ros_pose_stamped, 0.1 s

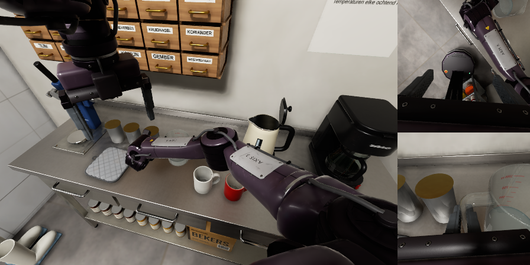R 729 -177 94, 68 -57 -47, -64 -77 1, 10. L 441 -49 469, 0 0 -100, 0 -100 0, 110. Camera 129 -44 685, 64 -38 -67, -51 -86 0
right_pose: {position: {x: 0.7292, y: -0.1766, z: 0.0937}, orientation: {x: 0.807, y: -0.286, z: 0.484, w: 0.180}}
right_gripper: {position: 0.0099}
left_pose: {position: {x: 0.4410, y: -0.0492, z: 0.4693}, orientation: {x: -1.000, y: 0.001, z: 0.000, w: 0.001}}
left_gripper: {position: 0.1100}

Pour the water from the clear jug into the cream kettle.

right_pose: {position: {x: 0.7293, y: -0.1762, z: 0.0936}, orientation: {x: 0.807, y: -0.289, z: 0.485, w: 0.175}}
right_gripper: {position: 0.0000}
left_pose: {position: {x: 0.4414, y: -0.0494, z: 0.4690}, orientation: {x: -1.000, y: 0.001, z: 0.000, w: 0.001}}
